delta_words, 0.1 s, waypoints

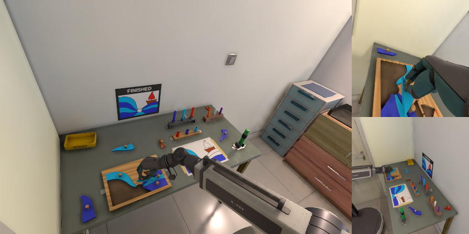R -57 772 472, -33 94 -12, -94 -31 14, 7, tips 15 35 122, 23 57 121, 6 57 123, -8 29 68, -17 31 61. Base. Camera 851, 9 62 78, 99 -14 0

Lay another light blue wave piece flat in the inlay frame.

R left 8 near 21 ccw 6 close 7t501506498i500498500m501497498r499500499l501500501 B499500500
